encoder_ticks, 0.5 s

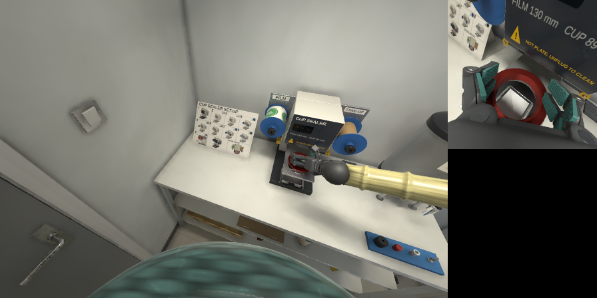R joints 103 74 50 129 12 42 87, 700 -342 227, 81 13 -57, 15 -99 -1, 93. Torso joints 771. Base. Camera 131 5 841, 70 5 -72, 7 -100 0
3224,2895,2621,3513,2187,2531,3041,93,771,0,0,2048

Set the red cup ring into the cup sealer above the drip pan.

3216,2889,2619,3515,2180,2540,3046,83,771,0,0,2048
